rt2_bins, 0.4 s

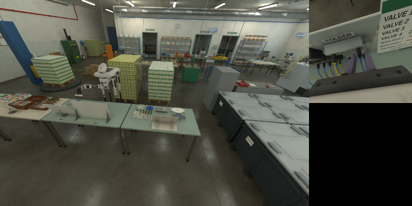R 936 -130 285, 58 0 -81, -2 -100 -1, 25. Base. Camera 2367 1305 1331, -83 -6 -55, -10 99 3

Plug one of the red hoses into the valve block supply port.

0 90 84 144 128 128 84 197 128 128 128
